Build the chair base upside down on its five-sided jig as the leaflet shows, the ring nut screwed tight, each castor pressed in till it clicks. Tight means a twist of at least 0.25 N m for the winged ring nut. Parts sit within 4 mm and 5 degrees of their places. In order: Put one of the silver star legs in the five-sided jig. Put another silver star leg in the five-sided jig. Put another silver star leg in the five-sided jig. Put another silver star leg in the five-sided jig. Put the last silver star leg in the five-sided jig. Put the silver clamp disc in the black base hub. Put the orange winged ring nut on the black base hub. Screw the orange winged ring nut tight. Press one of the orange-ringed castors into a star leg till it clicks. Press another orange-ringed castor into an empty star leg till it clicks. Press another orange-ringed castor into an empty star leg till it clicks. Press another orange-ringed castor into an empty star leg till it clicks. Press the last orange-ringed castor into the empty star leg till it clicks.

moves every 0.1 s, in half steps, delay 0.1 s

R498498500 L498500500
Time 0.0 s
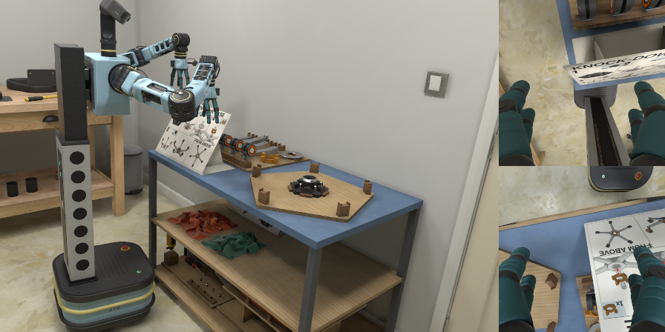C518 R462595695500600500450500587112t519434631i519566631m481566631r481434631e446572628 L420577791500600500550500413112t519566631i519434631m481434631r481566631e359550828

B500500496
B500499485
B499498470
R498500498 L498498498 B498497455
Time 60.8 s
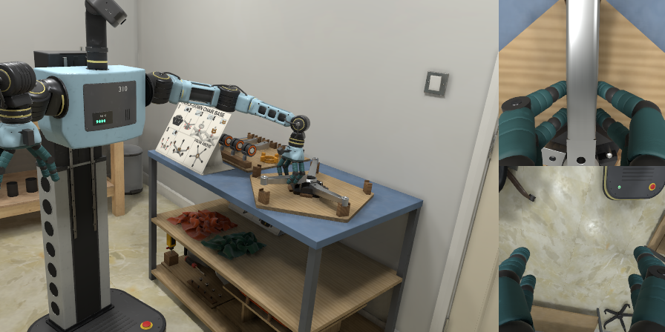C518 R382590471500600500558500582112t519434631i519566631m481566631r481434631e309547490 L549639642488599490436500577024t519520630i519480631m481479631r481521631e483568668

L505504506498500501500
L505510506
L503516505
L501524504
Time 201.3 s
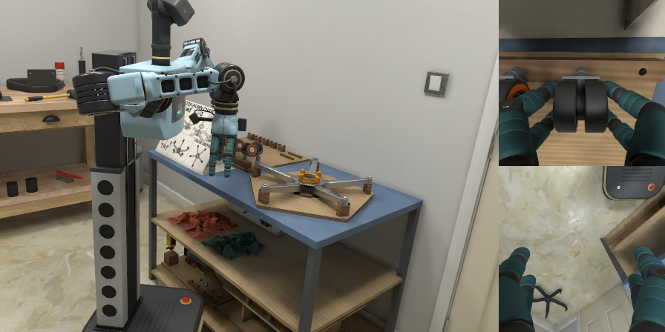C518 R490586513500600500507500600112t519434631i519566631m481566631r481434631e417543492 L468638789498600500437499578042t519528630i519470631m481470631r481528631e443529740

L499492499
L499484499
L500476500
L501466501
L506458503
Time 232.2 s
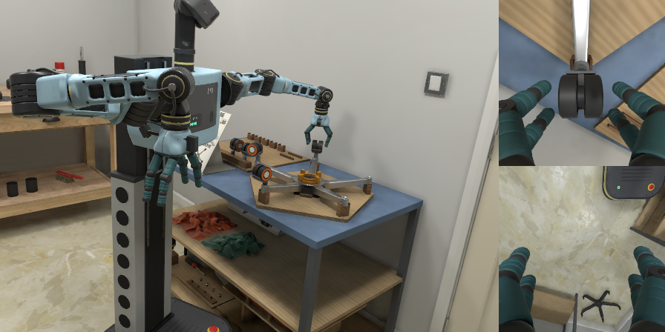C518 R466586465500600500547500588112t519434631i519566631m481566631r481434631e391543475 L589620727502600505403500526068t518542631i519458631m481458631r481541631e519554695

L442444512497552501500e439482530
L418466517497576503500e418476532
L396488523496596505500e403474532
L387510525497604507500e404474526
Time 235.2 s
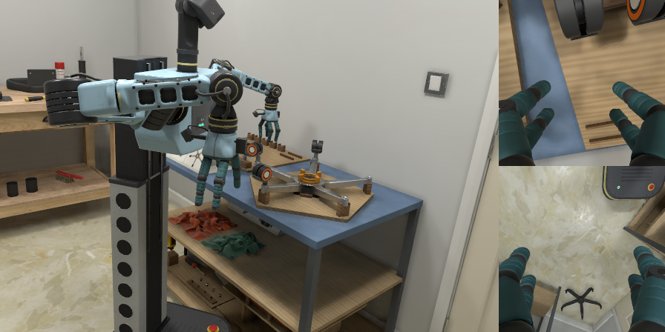C518 R494586466500600500528500596112t519434631i519566631m481566631r481434631e419543460 L529624748499600501454499589068t518542631i519458631m481458631r481542631e470548704

B511491559
B508493547
B505495531
hold
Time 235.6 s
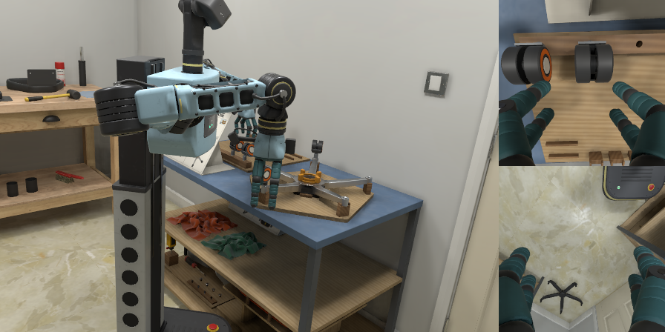C518 R517586471499600500511500599112t519434631i519566631m481566631r481434631e444543453 L503624755499600501439499579068t518542631i519458631m481458631r481542631e452548702

hold
hold
hold
hold
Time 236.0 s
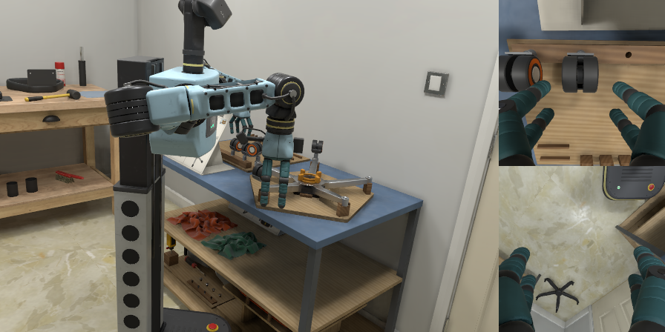C518 R520586472500600500509500600112t519434631i519566631m481566631r481434631e448543452 L499624756499600501437499578068t518542631i519458631m481458631r481542631e450548701

hold
L501500499
L503504500
L501512499
L500522497
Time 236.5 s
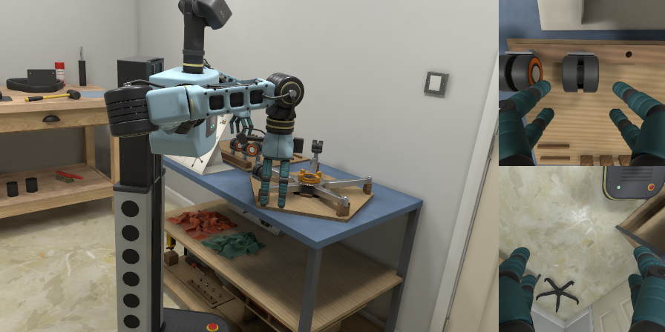C518 R520586472500600500509500600112t519434631i519566631m481566631r481434631e448543452 L500624756499600501437499578068t518542631i519458631m481458631r481542631e450548701

L496532493500502500500
L489540488
L485544487
L481544485
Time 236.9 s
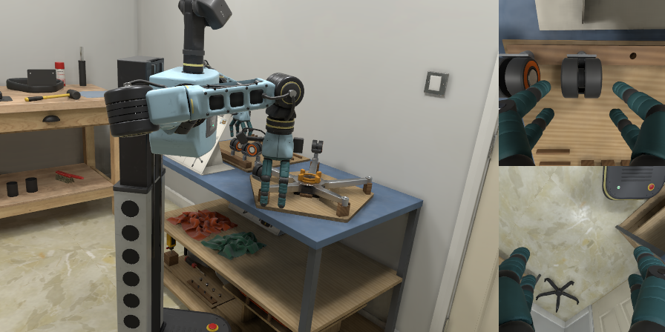C518 R520586472500600500509500600112t519434631i519566631m481566631r481434631e448543452 L500629755499600501438499578068t518542631i519458631m481458631r481542631e451549702

L482540487
L486532488
L492524491
L494516494
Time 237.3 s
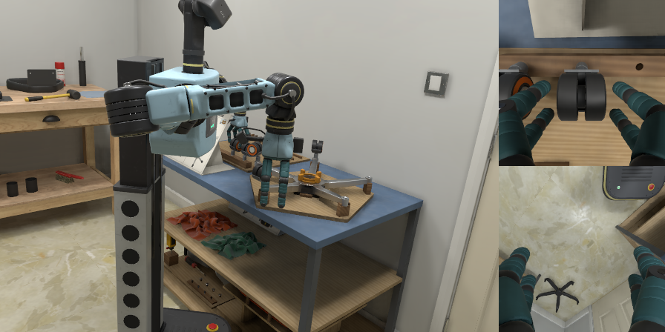C518 R520586472500600500509500600112t519434631i519566631m481566631r481434631e448543452 L497635753499600501438499578068t518542631i519458631m481458631r481542631e450549701

hold
hold
hold
Lt500493500i500506500m500506500r500494500
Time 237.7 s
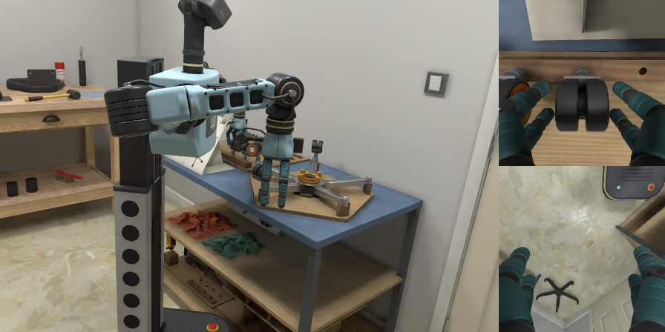C518 R520586472500600500509500600112t519434631i519566631m481566631r481434631e448543452 L496638753499600501438499578068t518542631i519458631m481458631r481542631e450549702

Lt500487500i500512500m500512500r500488500
Lt500487500r500488500
Lt500489500i500512500m500512500r500488500
Lt500495500i500505500m500505500r500495500
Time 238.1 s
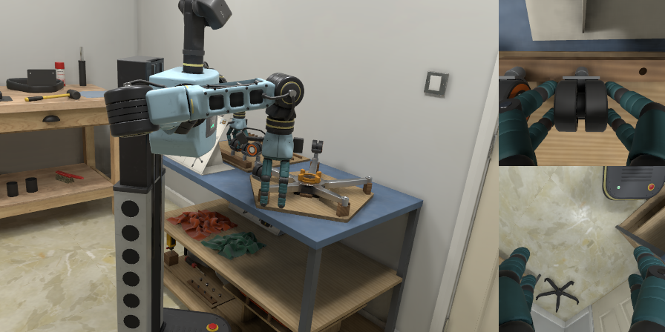C518 R520586472500600500509500600112t519434631i519566631m481566631r481434631e448543452 L496638753499600501438499578047t518530631i519467631m481467631r481532631e450549702

Lt501500500i500501500m500501500r500499500
Lt500489497i500518495m500518495r500483496
Lt500478493i500535487m500535487r500467488
Lt500469488i500545478m500545478r500456478
L500496500i500544479
L500490500r500457479
L500480500t500471489r500458479
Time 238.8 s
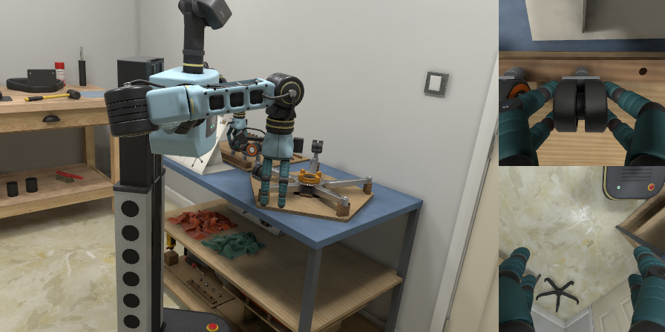C518 R520586472500600500509500600112t519434631i519566631m481566631r481434631e448543452 L496638753499600501438499578042t519528630i519470631m481470631r481529631e450550702

L500472500
L504462502e492494497
L508454506e496496498
L518446513e504500502
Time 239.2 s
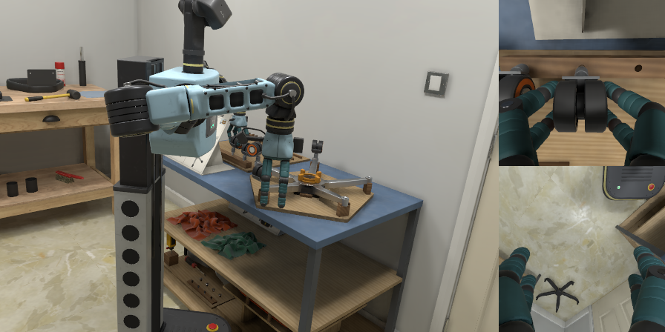C518 R520586472500600500509500600112t519434631i519566631m481566631r481434631e448543452 L497633753499600501438499578042t518528630i519470631m481470631r481529631e449549701

L525442520
L530444523
L532446525
L528456521
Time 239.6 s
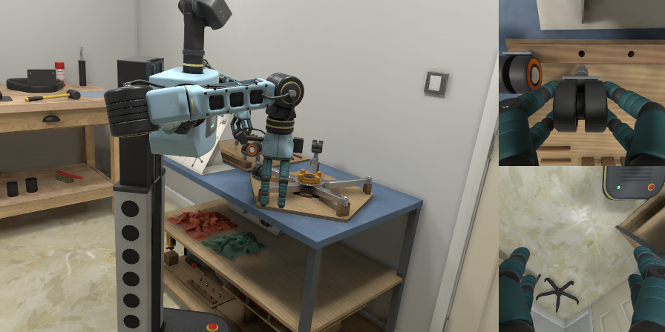C518 R520586472500600500509500600112t519434631i519566631m481566631r481434631e448543452 L501625756499600501438499578042t518528630i519470631m481470631r481529631e451548702

L519466515
L511480509
hold
hold
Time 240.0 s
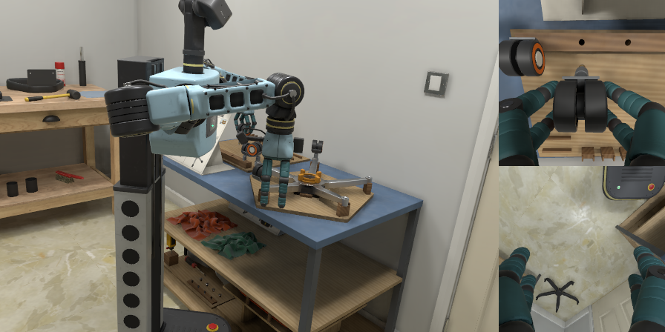C518 R520586472500600500509500600112t519434631i519566631m481566631r481434631e448543452 L504620759499600501438499578042t518528630i519470631m481470631r481529631e454548703

hold
hold
L505490487500502500500
L511478476500508500500
L525460454500516500500
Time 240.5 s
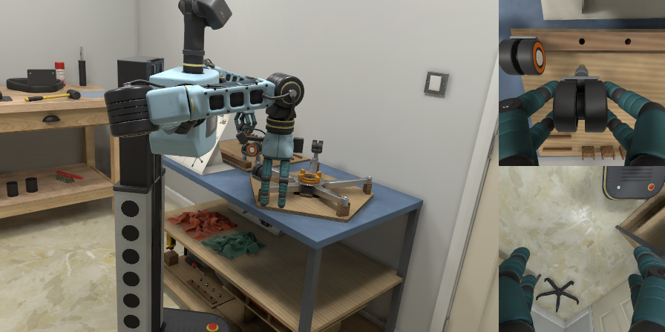C518 R520586472500600500509500600112t519434631i519566631m481566631r481434631e448543452 L505619758499600501438499579042t518528630i519470631m481470631r481529631e455548703

L539446430501524499500
L556440400501532499500e476486492
L570442376500540497500e479490492
L580456358499548499500e496496498
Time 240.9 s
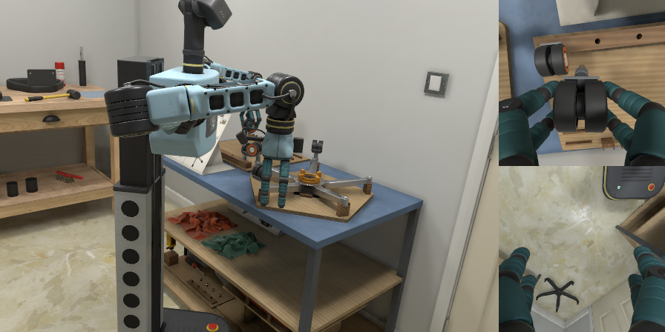C518 R520586472500600500509500600112t519434631i519566631m481566631r481434631e448543452 L511611747500600502449498586042t518528630i519470631m481470631r481529631e451545701

L586472347499552499500e508502503
L591486340499554499500
L591494337497554497500
L592498336496554498500
